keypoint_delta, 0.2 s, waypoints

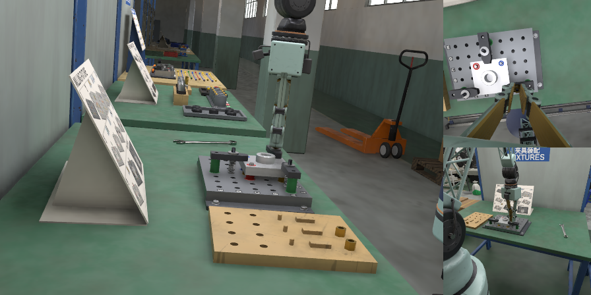R 167 248 1310, 0 100 0, 16 0 99, 16. Camera 351, 2 22 98, 99 -10 0

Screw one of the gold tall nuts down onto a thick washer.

R501500500490500508510500492
